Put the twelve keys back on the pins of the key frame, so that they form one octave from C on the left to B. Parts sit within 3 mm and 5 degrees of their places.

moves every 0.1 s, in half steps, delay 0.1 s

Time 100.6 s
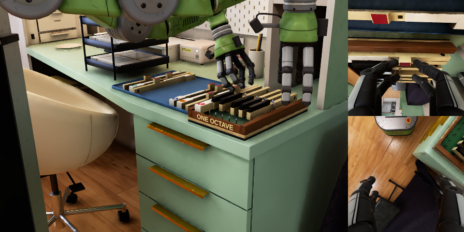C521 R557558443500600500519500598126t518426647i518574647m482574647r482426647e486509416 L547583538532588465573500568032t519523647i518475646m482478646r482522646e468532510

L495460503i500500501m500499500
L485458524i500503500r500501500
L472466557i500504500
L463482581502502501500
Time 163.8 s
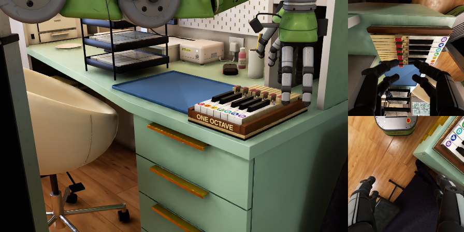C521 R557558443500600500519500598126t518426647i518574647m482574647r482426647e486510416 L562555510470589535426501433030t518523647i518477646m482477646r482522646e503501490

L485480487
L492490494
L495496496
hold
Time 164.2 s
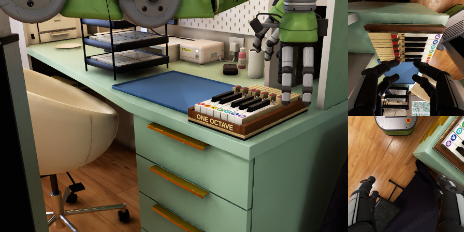C521 R557558443500600500519500598126t518426647i518574647m482574647r482426647e486510416 L559552508469589535426501433030t518523647i518477646m482477647r482523646e501498489

hold
hold
hold
hold
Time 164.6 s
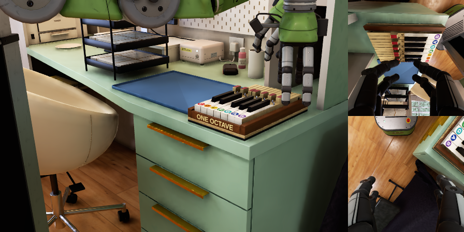C521 R557558443500600500519500598126t518426647i518574647m482574647r482426647e486510416 L559552507469589535426500433030t518523647i518477646m482477647r482523646e501498489

hold
hold
hold
hold
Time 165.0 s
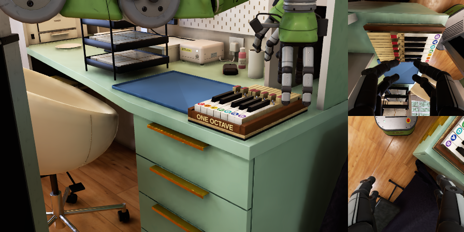C521 R557558443500600500519500598126t518426647i518574647m482574647r482426647e486510416 L559552507469589535426500433030t518523647i518477646m482477647r482523646e501498489

done
